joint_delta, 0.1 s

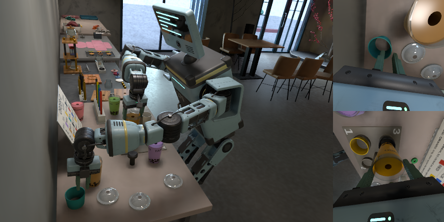R joints 133 -3 -99 88 -75 92 -11, 426 57 188, 4 -20 -98, 98 17 0, 79. L joints 110 27 -84 35 83 -82 -82, 697 370 83, 9 0 -100, -100 -1 -9, 22. Torso joints 409. Base. Camera 715 1095 784, -37 -81 -46, -93 37 10

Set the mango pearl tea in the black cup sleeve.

R493497495498494495500495 L492511503518500508502500 B500500500
